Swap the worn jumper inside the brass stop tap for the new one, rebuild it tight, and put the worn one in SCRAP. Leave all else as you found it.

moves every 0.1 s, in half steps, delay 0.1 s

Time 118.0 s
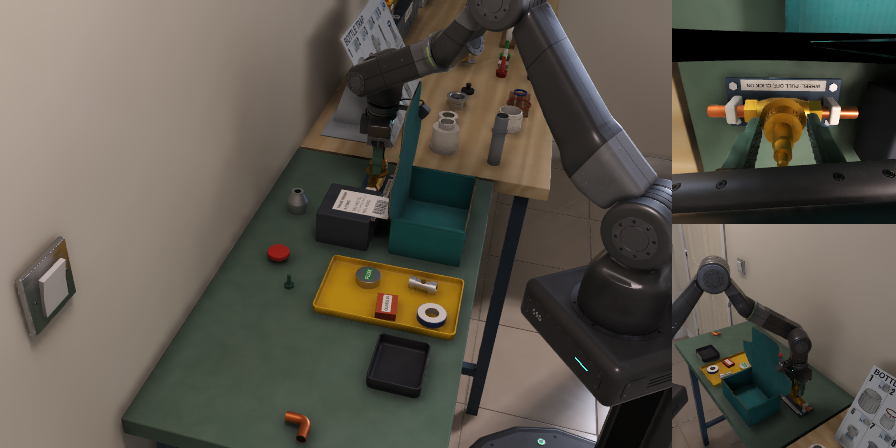C536 R536711598500600500492500400046e577594539

R502500500500404500500
R502500498500404502500
R502498498500404502500
R502498498500404500500
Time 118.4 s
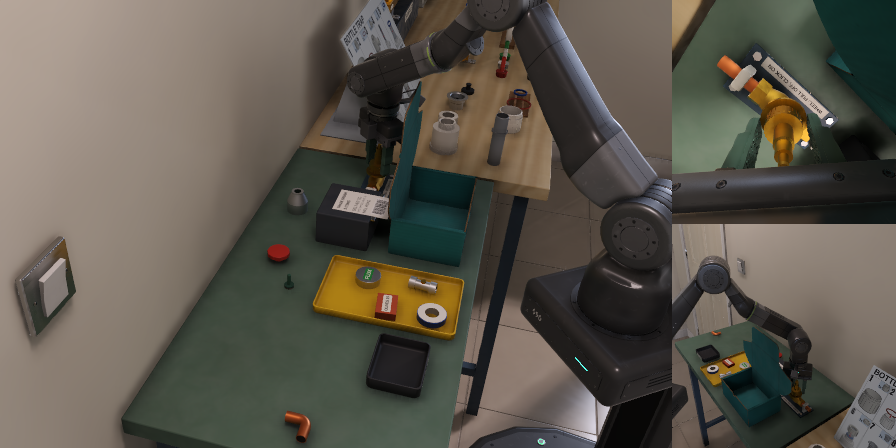C536 R536712598500600500560500420046e577594539

R502498500500406500500
R500498500500406500500
R502498498500404500500
R502498498500410500460
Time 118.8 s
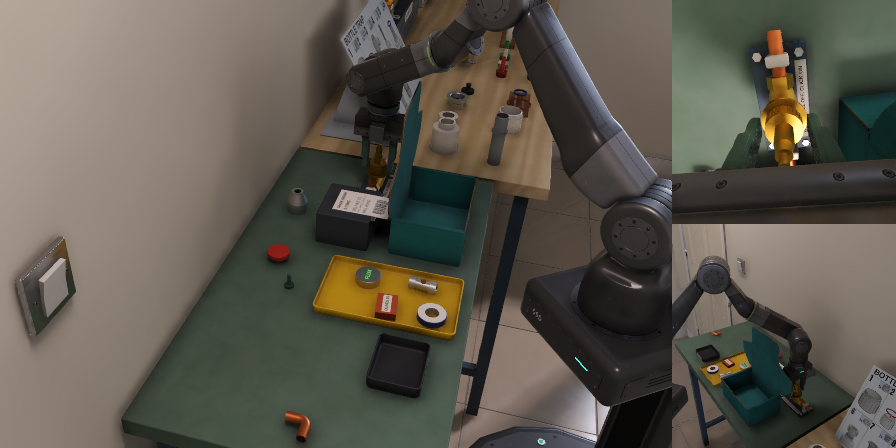C536 R536711598500600500598500479046e577594539

R502498498500436500460
R502498500500466500460
hold
hold
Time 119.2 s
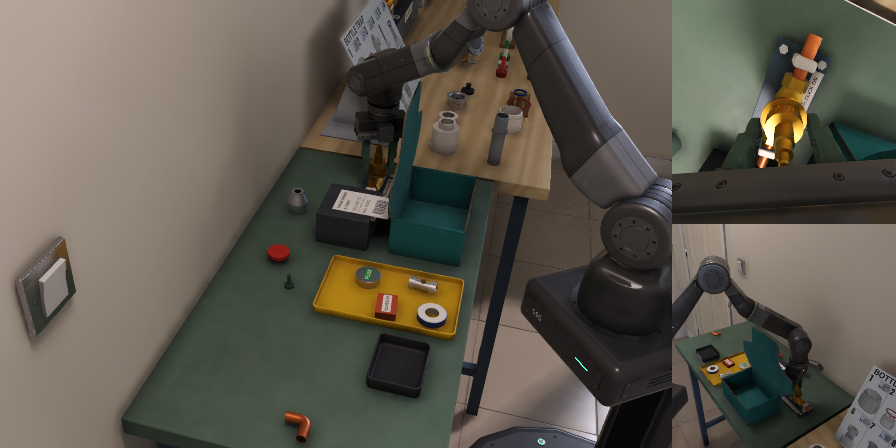C536 R536711598500600500598500520040e577594539

R502498498500500500490
R502498498500500500490
R502498498500500500490
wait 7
R502500498500540500500
R502500498500580500500
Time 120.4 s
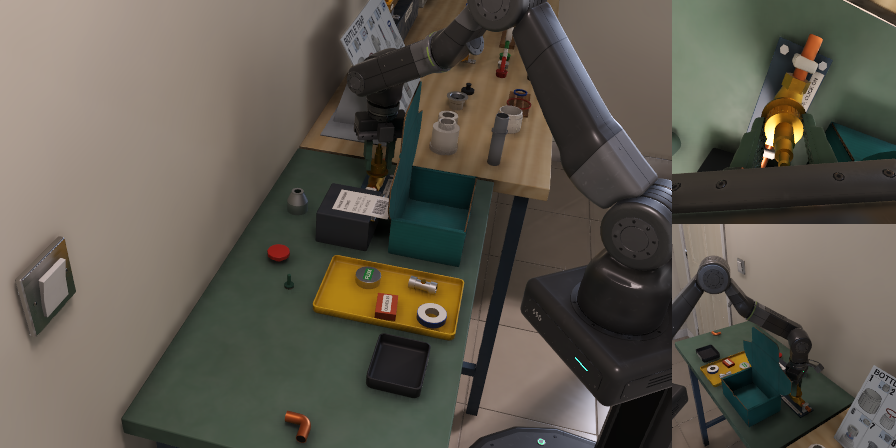C536 R536711598500600500599500516036e577594539

R502500498500594500500
R502500498500594500500
R502498498500596500500
R502498498500596500500
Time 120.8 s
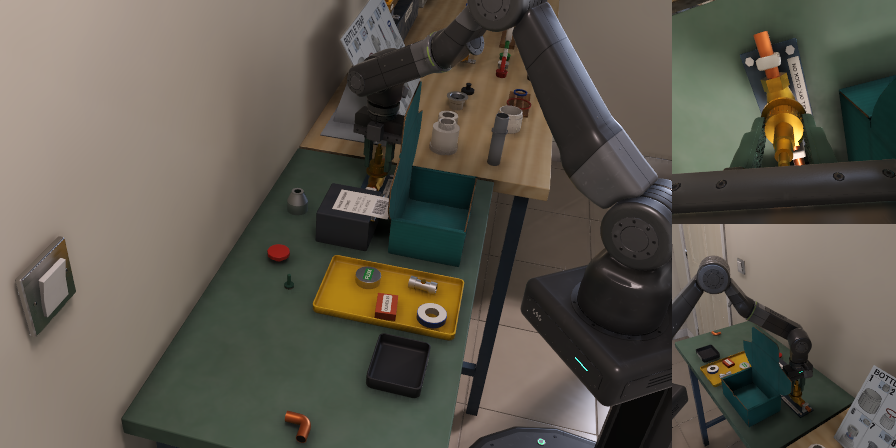C536 R536711598500600500586500449036e577594539

R502498498500596500500
R502498498500596500500
R502498498500596500500
R502498498500596500500
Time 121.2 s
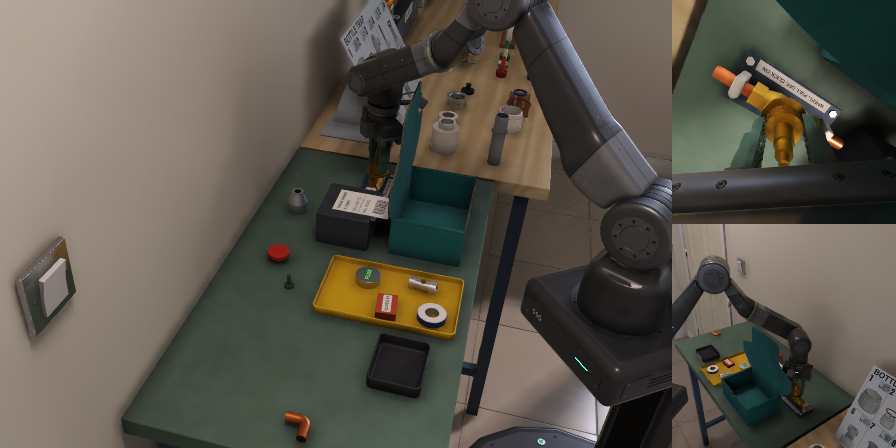C536 R536711598500600500530500405036e577593539

R502498498500596500500
R502498498500590500510
R502498498500562500500
R502498498500532500500
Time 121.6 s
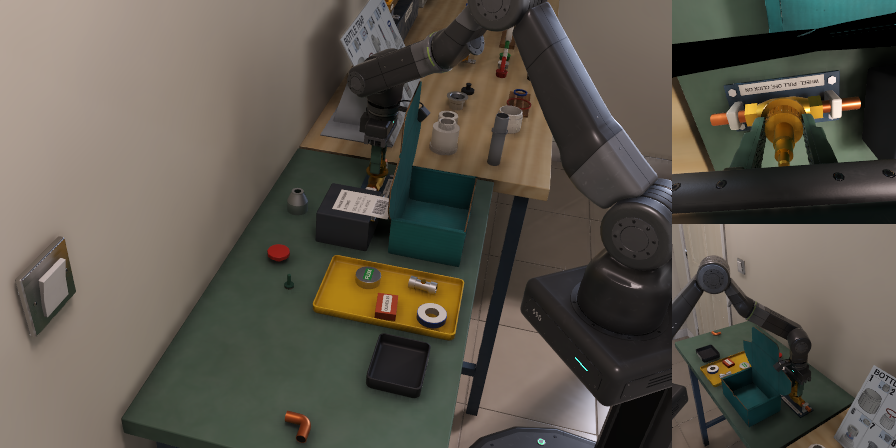C536 R536712598500600500464500407036e577593539

R502498498500514500500
hold
hold
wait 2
R502498498500460500500
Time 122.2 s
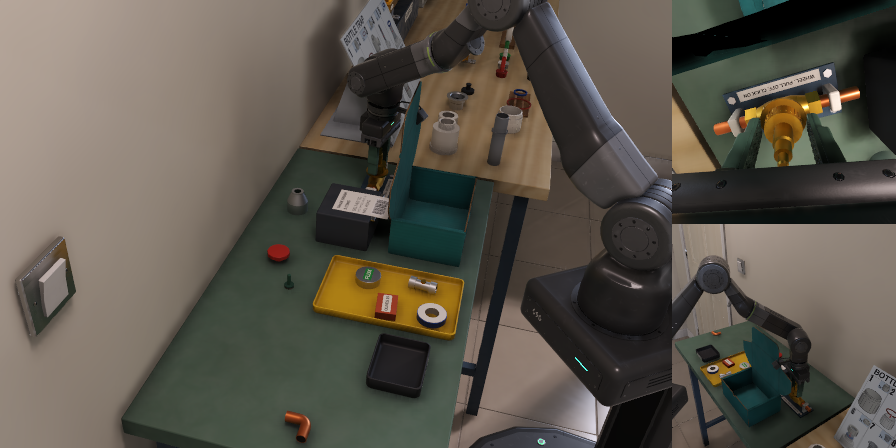C536 R536711598500600500455500411046e577593539

R502498498500420500500
R502500500500406500500
R502500500500404500500
R502498498500404500500
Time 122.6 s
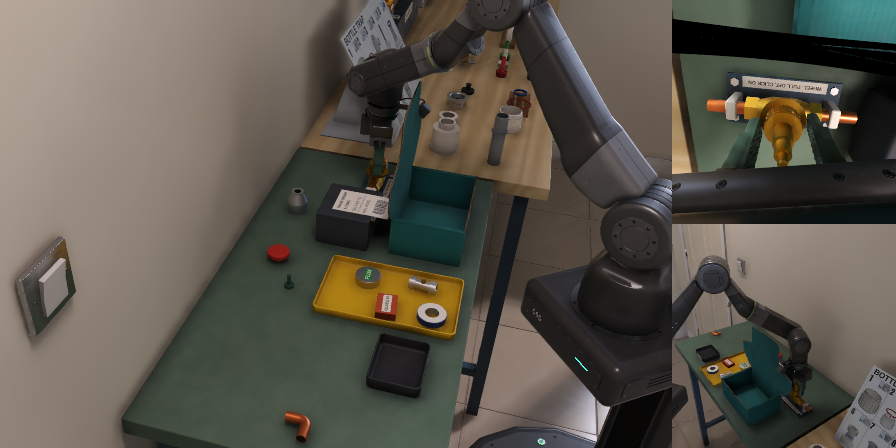C536 R536712598500600500501500400046e577594539

R502498498500404500500
R502498498500404500500
R502498500500404500500
R500498500500404500500
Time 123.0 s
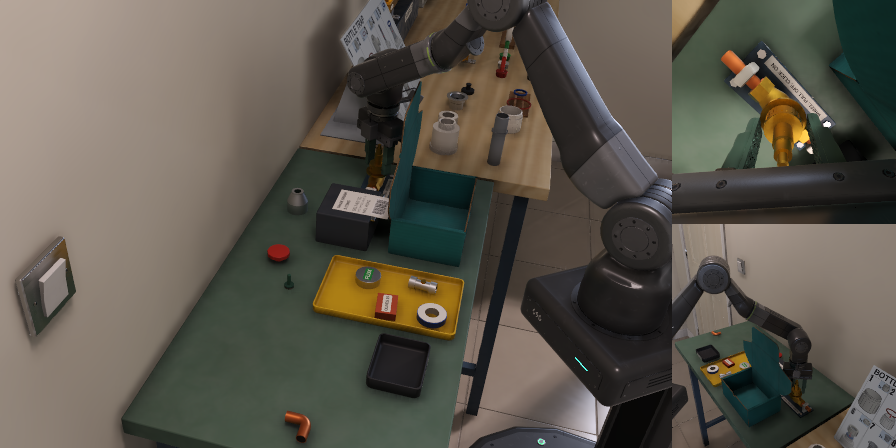C536 R536712598500600500567500426046e577594539

R500500500500406500500
R502500498500406500500
R502498498500410500460
R502498498500436500460
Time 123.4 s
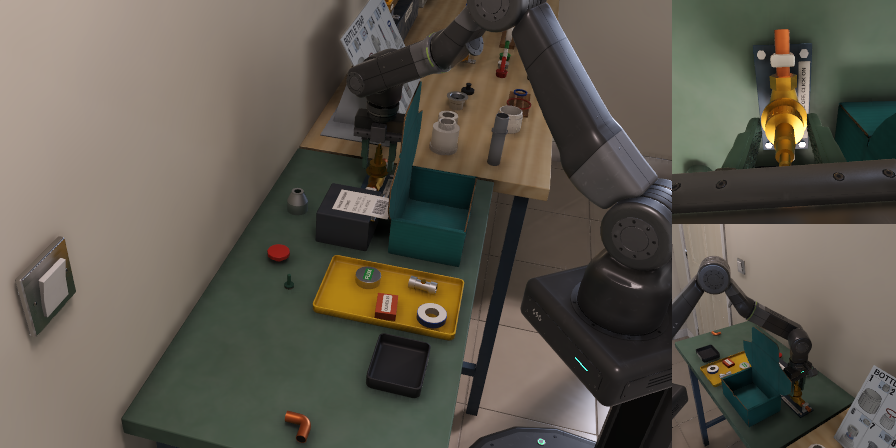C536 R536712598500600500599500488046e577594539

R502498498500466500460
hold
R502498500500496500460
R500498500500500502490
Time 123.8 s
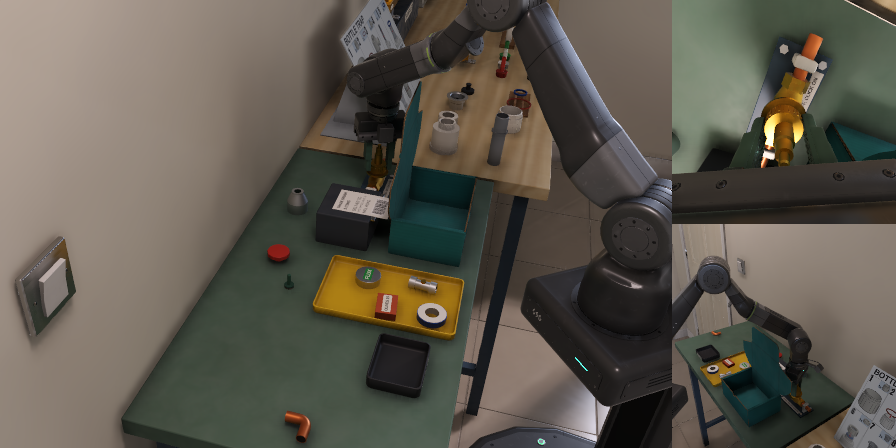C536 R536712598500600500598500520036e577594539

R500498500500500502490
R500498500500500500490
hold
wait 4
R500498500500540500500
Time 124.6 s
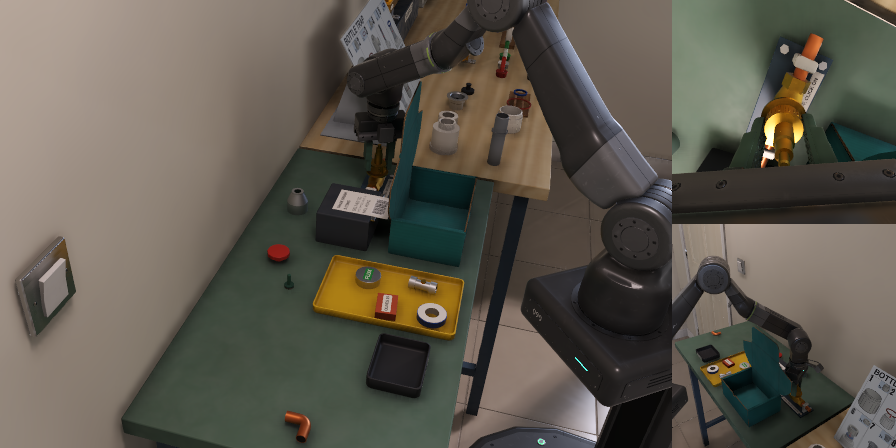C536 R536712598500600500598500520036e577594539

R500498500500582500500
R502498500500598500500
R502498500500598500500
R502498500500598500500
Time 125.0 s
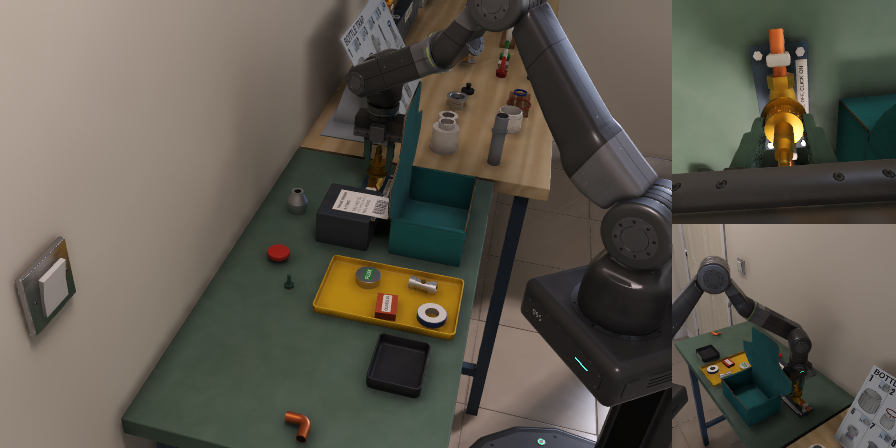C536 R536712598500600500593500464036e577594539

R502498500500594500500
R502498500500576500500
R502498500500560500500
R502498498500552500500
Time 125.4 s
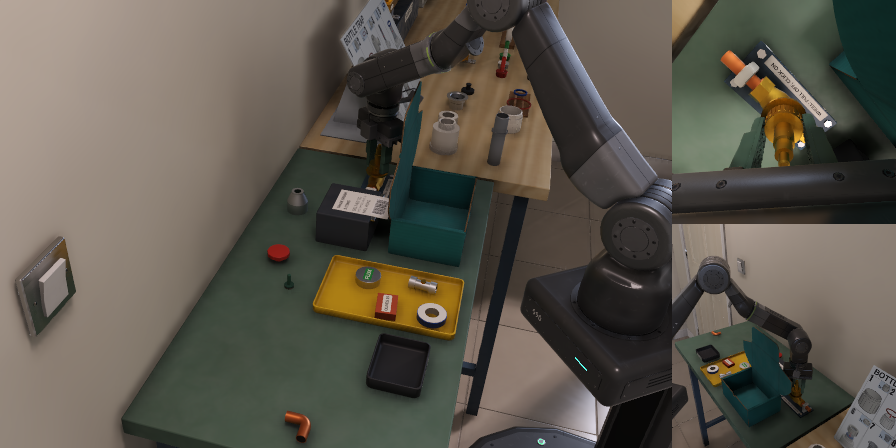C536 R536712598500600500555500416036e577594539

R502498498500548500500
R502498498500538500500
R502498498500526500500
R502498498500520500500
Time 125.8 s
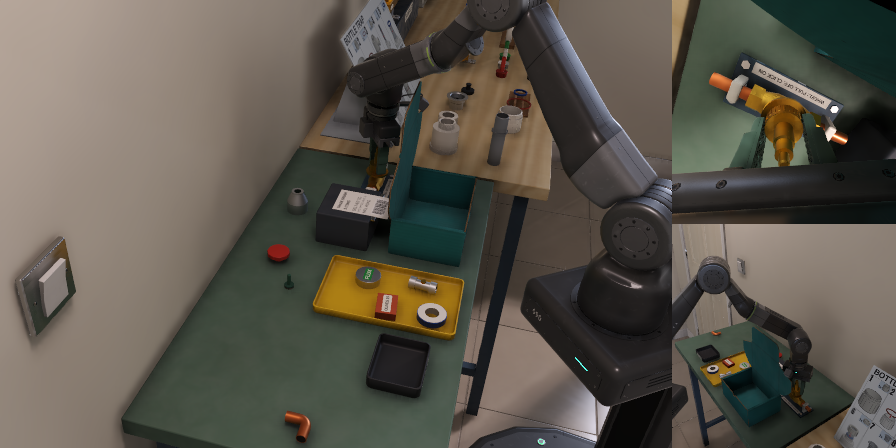C536 R536712598500600500527500404036e577594539

R503498497500518500500
R502498498500498500500
hold
hold
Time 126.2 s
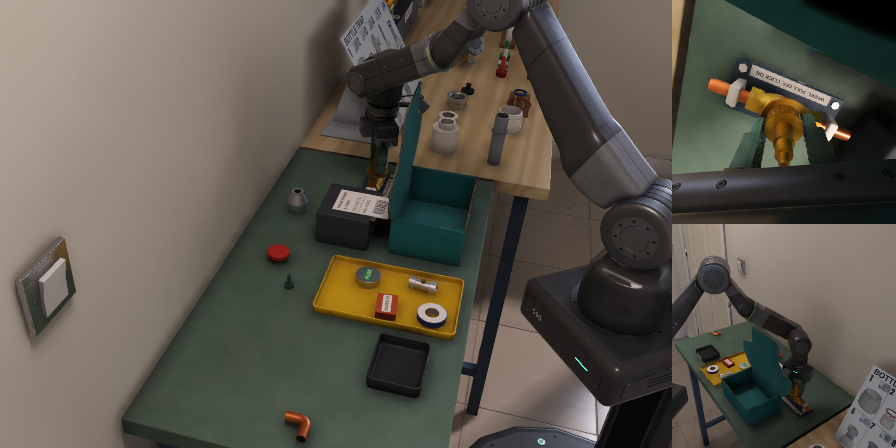C536 R536712598500600500523500403037e577594539

hold
hold
R502498498500496500529
hold
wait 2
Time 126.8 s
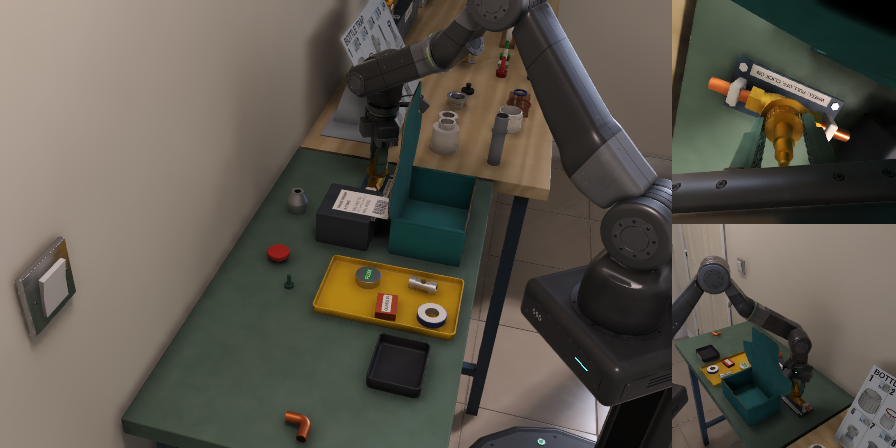C536 R536712598500600500523500403036e577594539

hold
hold
hold
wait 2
R502486500
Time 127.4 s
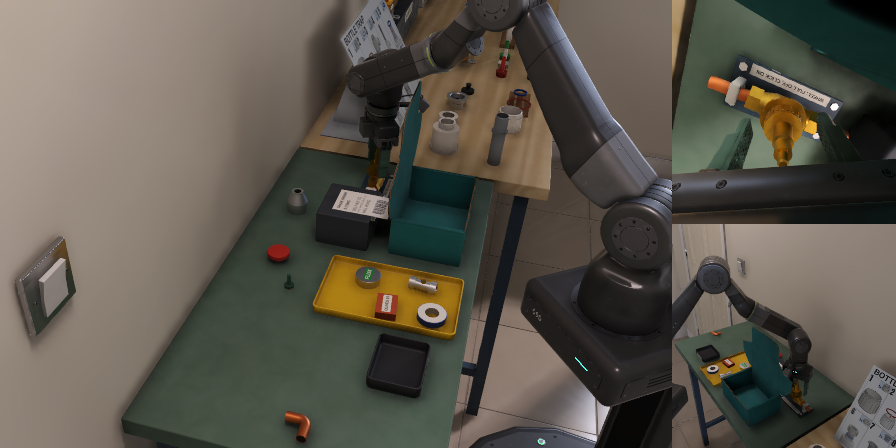C536 R536712598500600500524500403065e577594539

R502468500
R502440500
R500420498
R487414495500494500500
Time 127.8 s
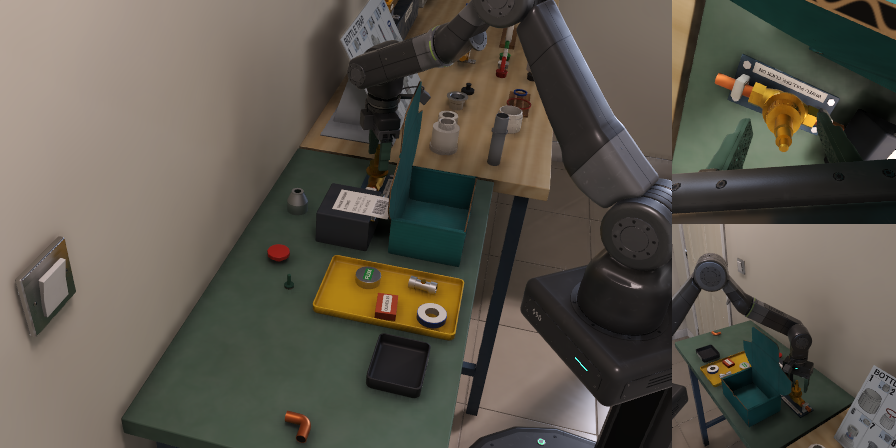C536 R536705598500600500524500403065e579591537

R469426490500484500500
R450462487500474500500
R437498483500468500500
R430518481500466500500
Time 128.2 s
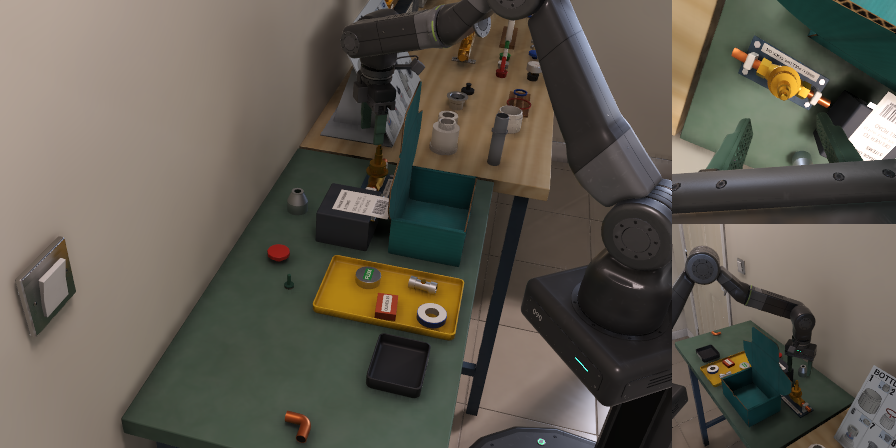C536 R529690597500600500535500406065e580587533

R430522479500464500500
R431522476500464500500
R433522474500464500500
R434522472500464502500
